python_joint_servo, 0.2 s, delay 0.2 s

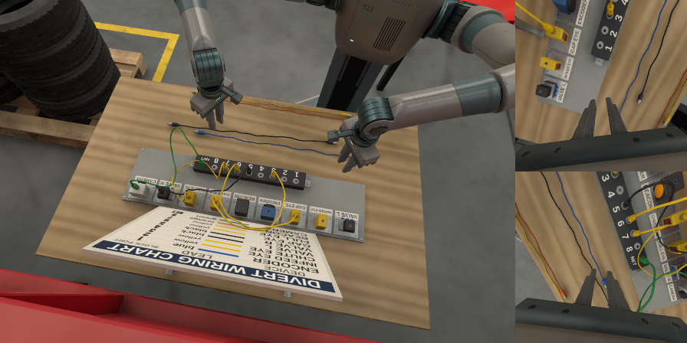R joints 116 52 -115 93 -77 87 -34, 625 -392 978, -1 -4 -100, 95 -32 1, 24. L joints 118 14 -118 91 -62 73 15, 611 42 980, -2 3 -100, -78 -63 -1, 24. Torso joints 632. Base. Camera 1068 -90 1773, -38 -13 -92, -37 93 2
right.servo_j([2.018, 0.907, -2.001, 1.630, -1.338, 1.515, -0.589])
right.gripper.move(0.024)
left.servo_j([2.065, 0.250, -2.058, 1.594, -1.075, 1.280, 0.254])
left.gripper.move(0.024)
torso.move(0.632)
base.move(0.000, 0.000, 0.000)

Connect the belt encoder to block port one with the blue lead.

right.servo_j([2.039, 0.811, -2.139, 1.735, -1.632, 1.651, -0.766])
left.servo_j([2.052, 0.086, -2.117, 1.602, -1.024, 1.592, 0.066])
